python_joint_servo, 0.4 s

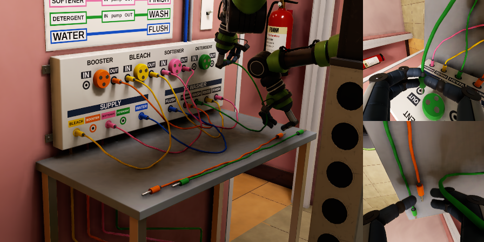R joints -6 -19 92 -12 -108 12, 272 -269 37, 13 -31 -94, 99 2 13, 24, tips 0 -21 130, 12 20 130, -12 20 131. L joints -50 25 72 -13 -91 -35, 491 -268 227, 26 -58 -77, 7 81 -59, 4, tips 0 9 125, 12 -11 130, -12 -13 131. Torso joints 816. Base. Camera -532 1157 530, 63 -72 -29, -75 -66 4
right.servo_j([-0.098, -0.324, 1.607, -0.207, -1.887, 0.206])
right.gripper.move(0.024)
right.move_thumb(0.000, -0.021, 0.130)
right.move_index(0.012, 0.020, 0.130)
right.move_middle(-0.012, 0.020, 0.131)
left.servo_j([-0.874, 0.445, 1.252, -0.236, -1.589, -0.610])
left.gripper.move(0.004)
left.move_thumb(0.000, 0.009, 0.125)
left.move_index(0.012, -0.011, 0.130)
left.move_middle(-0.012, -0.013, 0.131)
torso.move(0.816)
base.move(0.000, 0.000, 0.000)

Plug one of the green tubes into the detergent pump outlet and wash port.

right.servo_j([-0.095, -0.323, 1.607, -0.206, -1.889, 0.203])
right.move_thumb(0.000, -0.020, 0.130)
left.servo_j([-0.867, 0.572, 0.987, -0.235, -1.451, -0.585])
left.gripper.move(0.000)
left.move_thumb(0.000, -0.009, 0.112)
left.move_index(0.012, 0.005, 0.119)
left.move_middle(-0.012, 0.008, 0.118)
